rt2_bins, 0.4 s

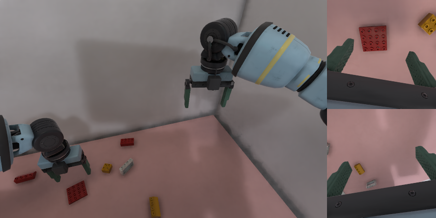R 588 -153 315, 0 0 -100, 0 -100 0, 110. L 478 305 95, 0 0 -100, 24 -97 0, 90. Base. Camera 174 -3 634, 77 -3 -63, -3 -100 0

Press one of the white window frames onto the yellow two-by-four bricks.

0 128 128 128 128 128 128 0 161 45 121 127 129 213 46 128 128 128
